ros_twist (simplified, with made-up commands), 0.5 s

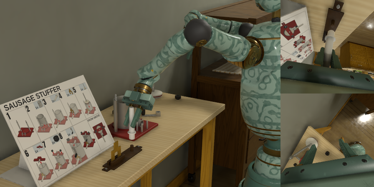R 630 -51 195, 23 13 -96, -39 -90 -21, 71. L 242 681 123, -18 64 -74, -96 -28 0, 19. Base. Camera -857 1685 727, 69 -66 -31, -69 -72 0

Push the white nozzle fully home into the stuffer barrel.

right_twist: {linear: {x: 0.000, y: 0.000, z: 0.000}, angular: {x: 0.00, y: 0.00, z: 0.00}}
right_gripper: {position: 0.071}
left_twist: {linear: {x: 0.001, y: -0.031, z: -0.005}, angular: {x: -0.14, y: -0.34, z: 0.16}}
left_gripper: {position: 0.000}
cmd_vel: {linear: {x: 0.000, y: 0.000}, angular: {z: 0.000}}
